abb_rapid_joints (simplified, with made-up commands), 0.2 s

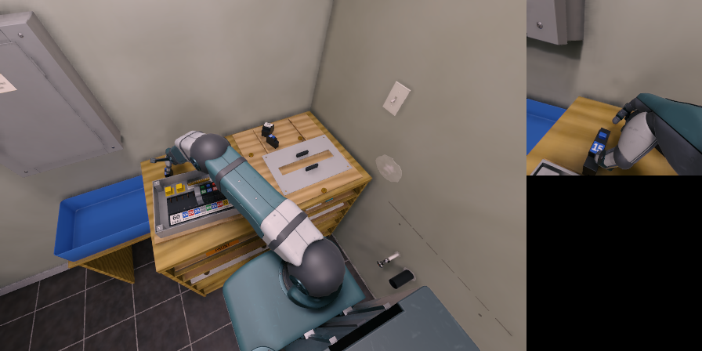R joints -20 71 64 1 40, 765 296 87, 9 45 -89, 98 -19 0, 37, tips 15 11 124, 15 82 125, 6 44 74. Torso joints 748. Base. Head -24 54. Camera 7 143 870, 54 -24 -81, -41 -91 0
MoveAbsJ [-20.3,70.6,64.1,0.6,40.3], v10, fine, tool0;
g_MoveTo 36.6;
Set_thumb [15.0,11.3,124.1];
Set_index [14.9,82.3,125.2];
Set_middle [6.1,43.5,74.0];
Set_torso [747.6];
Set_base [0.0,0.0,0.0];
Set_head [-24.4,53.9];

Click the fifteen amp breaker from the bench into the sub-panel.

MoveAbsJ [-20.7,71.8,61.2,3.7,36.1], v80, fine, tool0;
g_MoveTo 36.5;
Set_thumb [15.1,11.4,124.1];
Set_index [14.9,82.2,125.2];
Set_middle [5.7,43.6,73.7];
Set_base [-0.1,0.0,0.0];
Set_head [-24.3,53.9];
